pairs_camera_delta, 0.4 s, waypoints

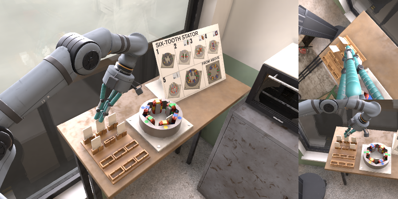R -187 67 836, -46 84 28, -66 -54 52, 7. Base. Camera 727, 6 -74 -67

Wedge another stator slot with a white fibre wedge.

position x=+23 y=-74 z=-57 rotation rx=+4.5 ry=-5.6 rz=-6.2 grip=-7 | base forward=+0 left=+0 turn_left=+0.0
